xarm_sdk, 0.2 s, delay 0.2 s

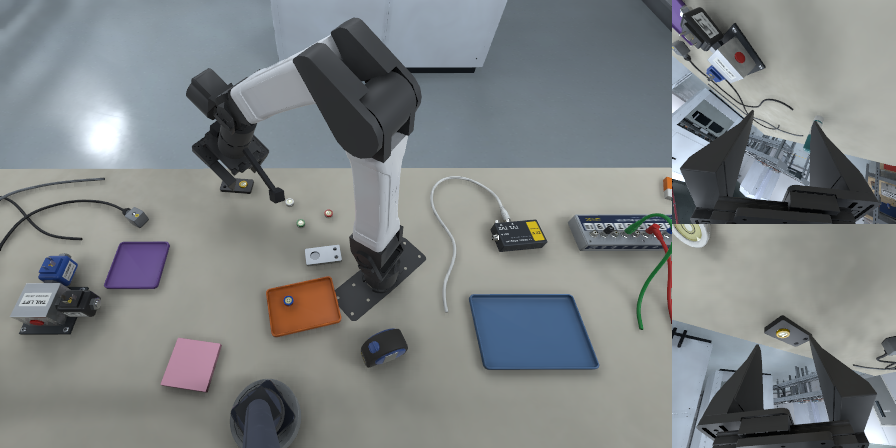R 411 -223 36, 46 9 -88, -20 98 0, 63. L 328 346 122, 56 -24 -79, -7 94 -34, 75. Camera -107 -46 632, 42 -36 -84, -65 -76 0
right.set_servo_cartesian([411.3, -223.0, 35.6, 179.9, 28.2, -168.8])
right.set_gripper_position(714)
left.set_servo_cartesian([328.1, 345.5, 122.0, -156.8, 30.5, -163.3])
left.set_gripper_position(850)

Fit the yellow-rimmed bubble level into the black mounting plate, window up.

right.set_servo_cartesian([388.7, -227.7, 94.1, 179.7, 32.6, -168.7])
right.set_gripper_position(850)
